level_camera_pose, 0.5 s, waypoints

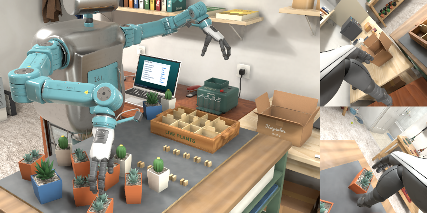R -144 559 872, 0 100 0, -19 0 -98, 84, tips 15 -3 124, 21 96 126, 4 96 125. L 255 431 1723, 0 100 0, -85 0 52, 96, tips 15 12 123, 21 -106 124, 4 -106 125. Base. Camera 695, 0 37 93, 100 -1 0
R464640468500600500481500402084t500500500i500500500m500500500 L564608681500600500415500552096t500500500i500500500m500500500 B500500500

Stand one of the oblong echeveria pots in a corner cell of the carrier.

R462641461500600499481499402084
